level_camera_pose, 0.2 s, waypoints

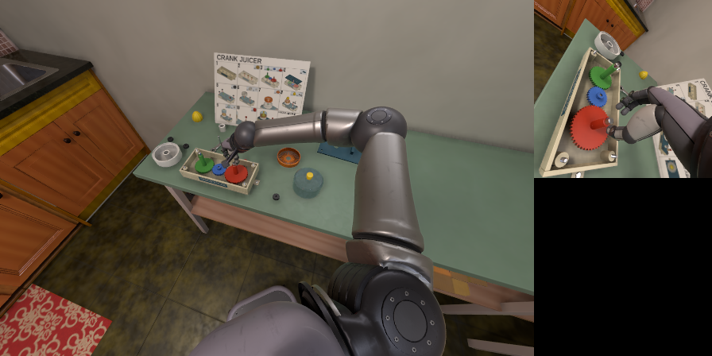R -123 520 445, 1 100 2, -67 -1 74, 29, tips 12 18 104, 20 60 105, 5 60 105, -8 34 54. Base. Head -22 55. Camera 635, 0 82 57, 100 0 0
R469630361501600502433499574029t500500500i500500500m500500500r500500500 B500500500 E500500

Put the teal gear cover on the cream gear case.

R469627361501600502433499574030t500499500m500501500
